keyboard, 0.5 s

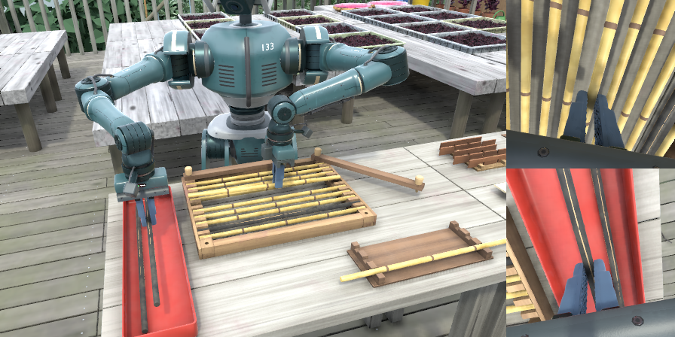R -258 557 774, 0 100 -1, -96 0 -27, 10. L 53 569 955, -4 100 -1, 26 0 -97, 10. Base. Camera 1429, -1 48 88, 100 2 0

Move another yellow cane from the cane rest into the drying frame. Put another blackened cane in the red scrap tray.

R> f32 x10 L> d4 f15 x10
